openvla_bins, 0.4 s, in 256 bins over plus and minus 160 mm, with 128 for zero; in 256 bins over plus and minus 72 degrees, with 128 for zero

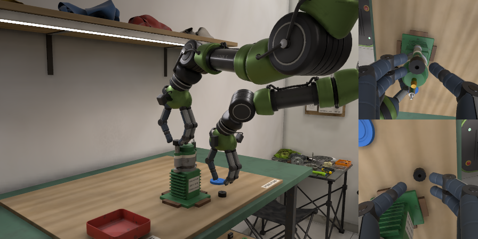R 130 176 970, 0 99 13, 67 9 -73, 34, tips 0 -26 145, 12 25 146, -12 25 147. L -7 54 902, 0 99 12, -80 -7 60, 32, tips 0 25 145, 12 -24 146, -12 -24 146. Base. Camera 366, 0 -99 -12

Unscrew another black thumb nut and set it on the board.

128 128 128 128 128 128 69 128 128 128 128 128 128 128 128 128 128 129 128 129 127 128 41 128 123 129 128 133 128 128 133 128 128 128 128
